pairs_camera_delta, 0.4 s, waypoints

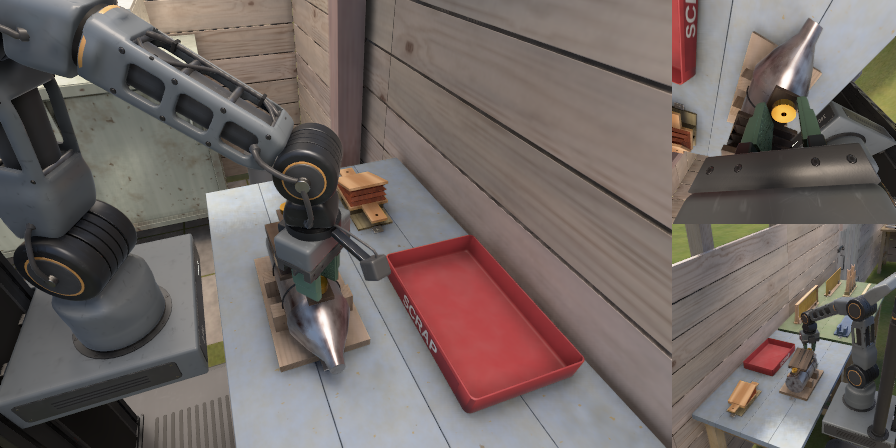R -27 78 526, 1 77 64, -54 55 -64, 33. Camera 564, -1 -77 -64

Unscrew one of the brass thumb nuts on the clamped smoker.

position x=+0 y=+1 z=+0 rotation rx=+0.5 ry=+39.1 rz=+32.9
